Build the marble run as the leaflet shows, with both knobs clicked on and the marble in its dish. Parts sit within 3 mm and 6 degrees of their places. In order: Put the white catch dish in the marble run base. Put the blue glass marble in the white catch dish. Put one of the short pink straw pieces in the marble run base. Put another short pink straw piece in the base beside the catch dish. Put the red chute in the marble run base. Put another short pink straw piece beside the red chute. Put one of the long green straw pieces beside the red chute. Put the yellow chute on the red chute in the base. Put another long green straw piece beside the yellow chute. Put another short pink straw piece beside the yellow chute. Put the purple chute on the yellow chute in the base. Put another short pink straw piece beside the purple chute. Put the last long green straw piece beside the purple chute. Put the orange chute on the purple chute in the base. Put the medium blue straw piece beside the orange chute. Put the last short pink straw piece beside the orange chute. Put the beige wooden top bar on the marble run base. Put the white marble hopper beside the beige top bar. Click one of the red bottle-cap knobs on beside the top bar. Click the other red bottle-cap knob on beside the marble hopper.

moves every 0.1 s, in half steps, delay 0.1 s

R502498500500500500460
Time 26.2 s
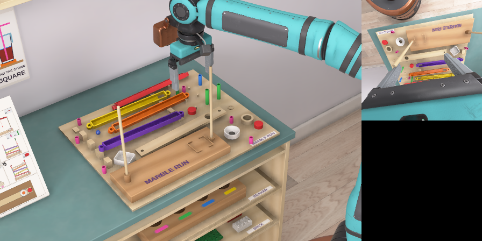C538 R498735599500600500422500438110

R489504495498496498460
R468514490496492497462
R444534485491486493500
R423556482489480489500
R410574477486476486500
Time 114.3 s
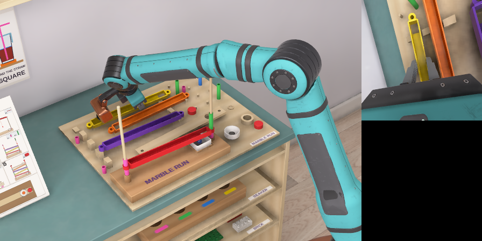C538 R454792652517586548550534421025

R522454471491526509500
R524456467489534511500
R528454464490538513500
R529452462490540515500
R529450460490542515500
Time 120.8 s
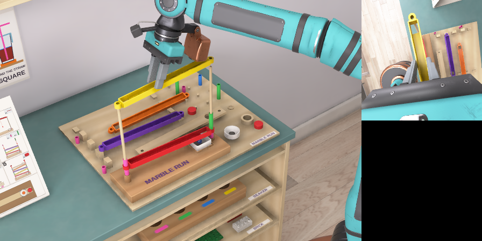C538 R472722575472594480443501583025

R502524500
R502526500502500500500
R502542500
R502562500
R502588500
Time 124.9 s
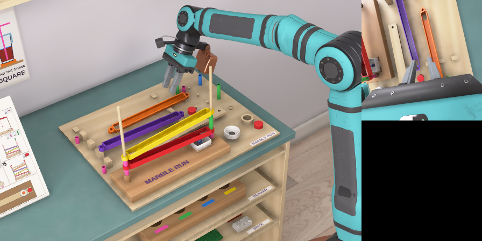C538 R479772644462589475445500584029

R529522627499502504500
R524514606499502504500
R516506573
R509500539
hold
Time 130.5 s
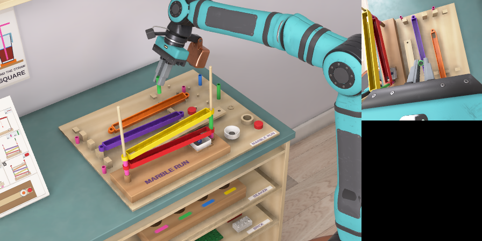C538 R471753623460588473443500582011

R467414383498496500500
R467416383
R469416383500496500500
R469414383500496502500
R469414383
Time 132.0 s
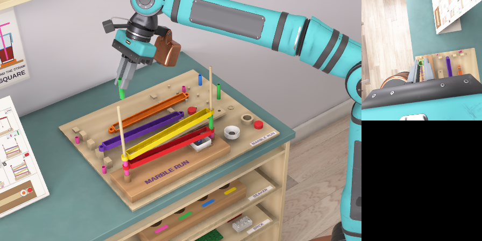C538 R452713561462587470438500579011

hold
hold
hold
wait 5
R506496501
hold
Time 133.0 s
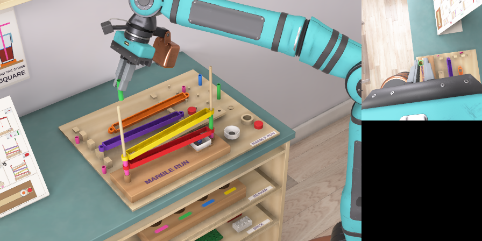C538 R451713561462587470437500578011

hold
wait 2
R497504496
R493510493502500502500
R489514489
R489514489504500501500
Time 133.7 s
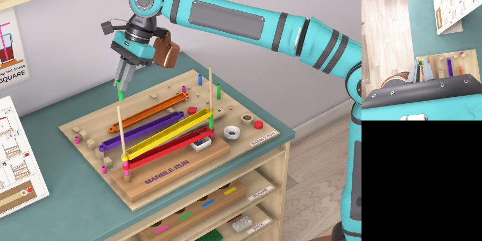C538 R451714560462587470437499578011

R493516493
R497518496
R502522500
R504530499
R504552499
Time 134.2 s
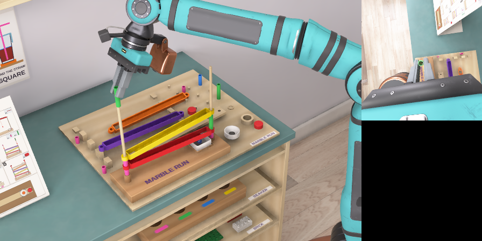C538 R449717559461588471437498578011

R502576500
R502596500
R502610500
R502620500
R502622502
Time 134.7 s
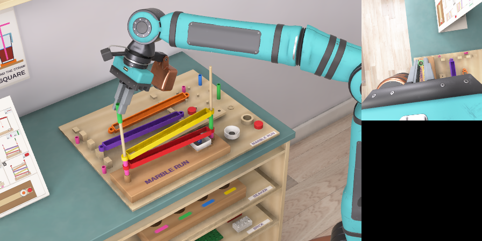C538 R449732559462588471437498578011

R504618499
R504610499
R504586499
R504560499
R504532499
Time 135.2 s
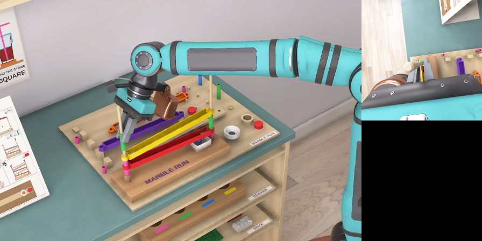C538 R449756559461588471437498578011

hold
hold
hold
hold
R502500500500500500515
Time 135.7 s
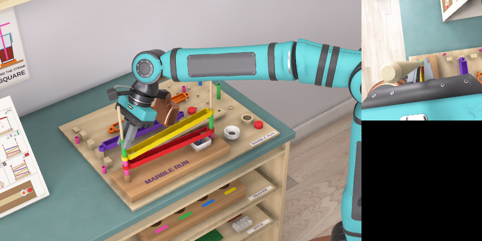C538 R449759559461588471438498578011

hold
hold
hold
R507484505
R516462514
R526444527
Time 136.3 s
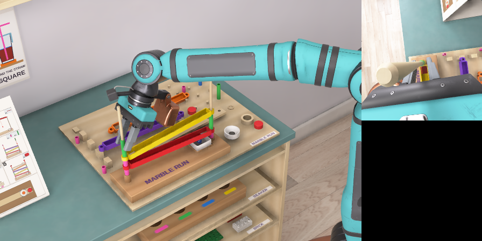C538 R449758559461588471438498578026

R536436542
R538450562500498500500
R541478585500494500500
R542506607500492500503
R544528621500490500500
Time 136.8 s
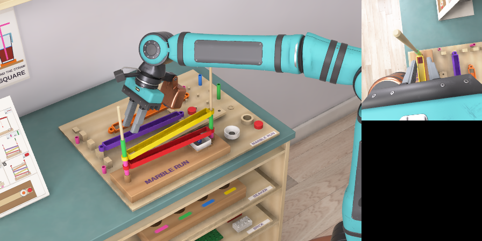C538 R456750570462588471436498577027

R545538627500490500500
R545544631500490500500
R547546631500490500500
R548546633500490500500
R548546633500490500500
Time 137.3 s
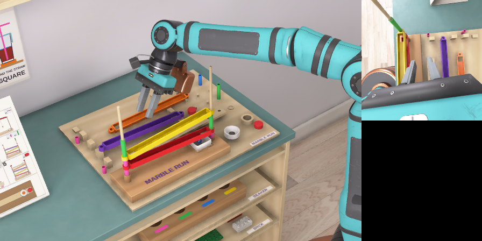C538 R464758595464587468431498572029

R548546633500488498500
R546548633500488498500
R546548633500490498500
R546546633500490500500
R548546633502490500500
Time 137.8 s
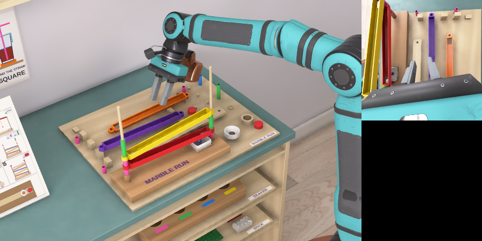C538 R473767621467587464426499567029

R546546633502490500500
R546546633502490498500
R546546633500490498500
R546544633500488498500
R545544631500488500500
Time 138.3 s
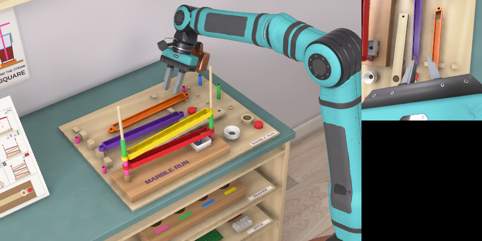C538 R482777647470587462421499561029

R545544627500490500500
R539540616500492500500
R533532595500494500500
R523520566502494500500
R513510535
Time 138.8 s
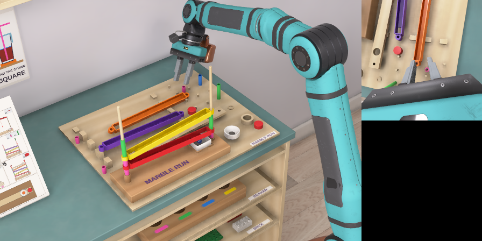C538 R490785671472587459417500556029

hold
hold
hold
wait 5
R497498496
hold
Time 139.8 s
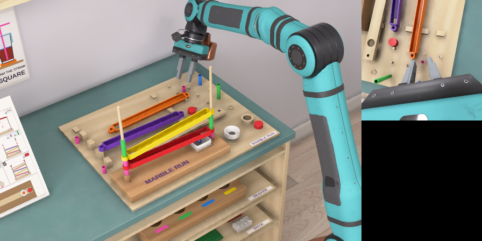C538 R491786674473587460417499555029

hold
hold
hold
R502510498
R502524498
R502534498
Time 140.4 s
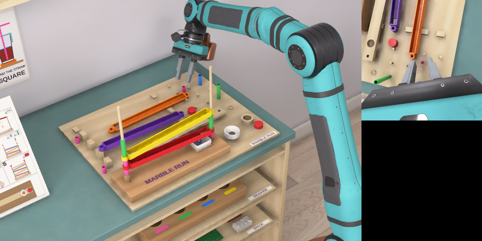C538 R490787673473587460417499555029

R500536498
R500532498
R500526498
R500518498
hold
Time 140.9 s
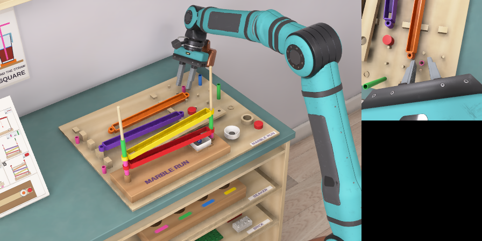C538 R490793673473587460417499555029

hold
hold
R502498498500500500479
hold
hold
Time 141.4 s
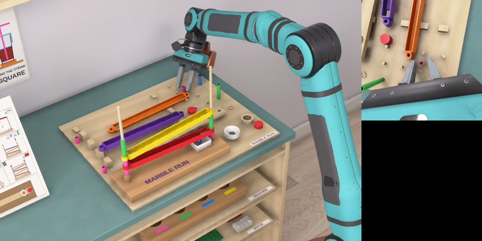C538 R490794673473587460417499555013

hold
hold
R500498498500500500497
R500498498500500500497
R500498500500500500497
R502496500500500500504
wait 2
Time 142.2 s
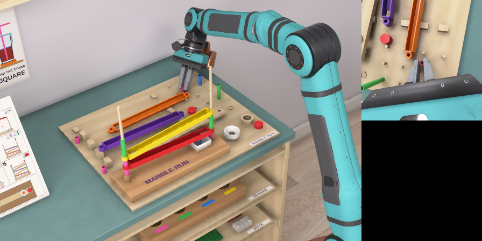C538 R490794673473587460417500555011

R500498498
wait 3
R502476498
R503452494
R509428477500504500500
R514414456500506500500
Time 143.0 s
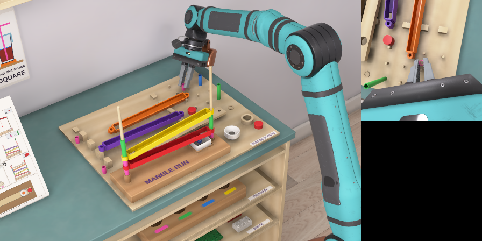C538 R490791673473587460417500555011

R522402435500510500500
R526396420500510500500
R529392412500512500500
R530392407500512500500
R530394405500512500500
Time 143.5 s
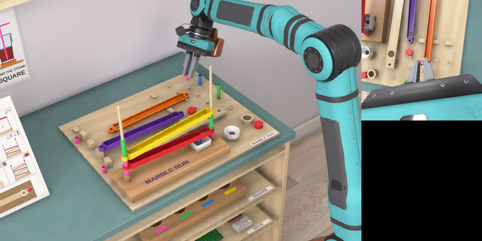C538 R495772660470587462421499561011

R530396403498512500500
R531396401498512500500
R533398399498512500500
R533398399500512500500
R533400399500512500500
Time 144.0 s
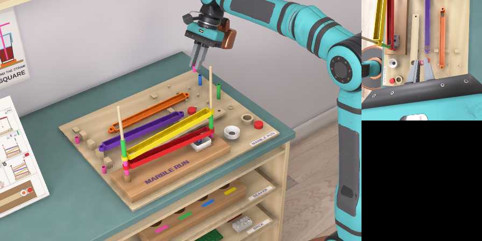C538 R501750639467587465427500568011

R533400399500512500500
R533400397500512500500
R533400399500512500500
R533400399498512500500
R533402401498510500500
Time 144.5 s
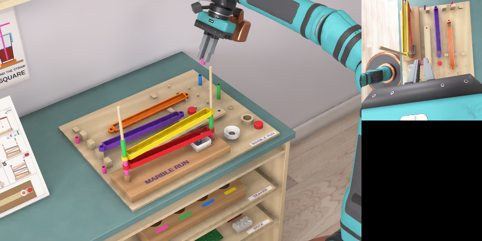C538 R507733622464588468432499574011

R532410403498510500500
R529430414500508500500
R525454430500508500500
R516476454
hold
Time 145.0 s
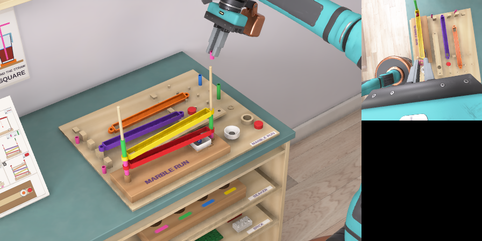C538 R512718604462587470438500578011

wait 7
R502498498
hold
hold
R504498497
hold
hold
R497504494
R491510489500500498500
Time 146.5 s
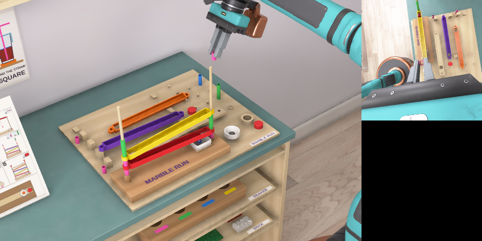C538 R513718603462587470438500578011

R488514487
R486516486499500496500
R491516489
R495518493
R500520498
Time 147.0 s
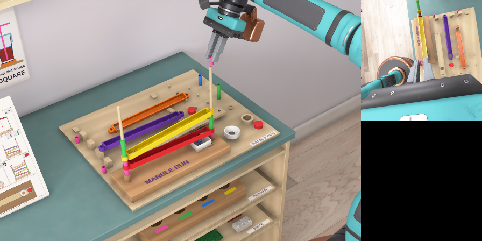C538 R510721601464588470438501578011

R502526498
R502542500
R502562500
R502584500
R504602497
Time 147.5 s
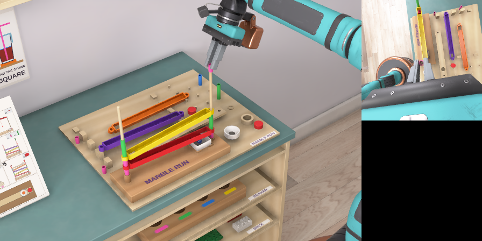C538 R510729601464588469438502578011

R504612497
R504616499
R502610500
R504598499
R504576497
